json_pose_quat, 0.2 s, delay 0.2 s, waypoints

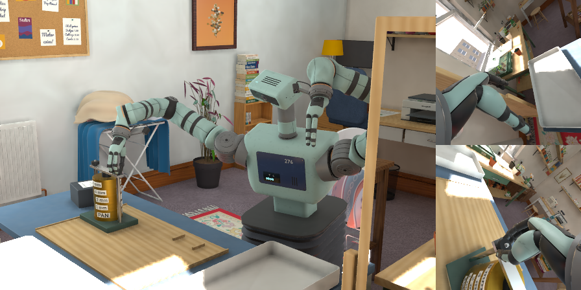R 489 -450 1041, 0 0 -100, 97 22 0, 21, tips 14 22 104, 18 56 105, 4 56 105. L 449 236 1233, 0 0 -100, -96 -27 0, 81, tips 13 10 103, 18 -89 104, 3 -90 105. Base. Camera 1779 762 1557, -82 -52 -24, -53 85 1
{"right": {"position": [0.489, -0.450, 1.041], "rotation": [0.000, -0.623, -0.782, -0.001], "gripper": 0.021, "thumb": [0.014, 0.022, 0.104], "index": [0.018, 0.056, 0.105], "middle": [0.004, 0.056, 0.105]}, "left": {"position": [0.449, 0.236, 1.233], "rotation": [0.000, -0.798, 0.602, 0.003], "gripper": 0.081, "thumb": [0.013, 0.010, 0.103], "index": [0.018, -0.089, 0.104], "middle": [0.003, -0.090, 0.105]}, "base": [0.000, 0.000, 0.000]}

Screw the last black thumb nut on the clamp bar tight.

{"right": {"position": [0.489, -0.449, 1.041], "rotation": [0.003, -0.793, -0.609, 0.000], "gripper": 0.005, "thumb": [0.016, 0.047, 0.095], "index": [0.017, 0.040, 0.100], "middle": [0.004, 0.046, 0.102]}, "left": {"position": [0.450, 0.237, 1.233]}, "base": [0.000, 0.000, 0.001]}
